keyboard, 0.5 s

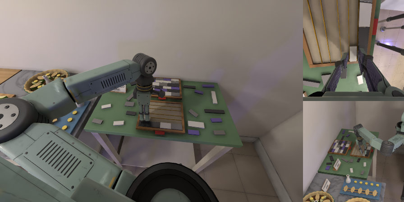R -31 466 333, -2 98 -18, -10 -18 -98, 29. Base. Head 22 48. Camera 1314, 0 74 67, 100 0 0

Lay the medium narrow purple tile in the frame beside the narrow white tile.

> d89 r6 w57 i3 q1 z7
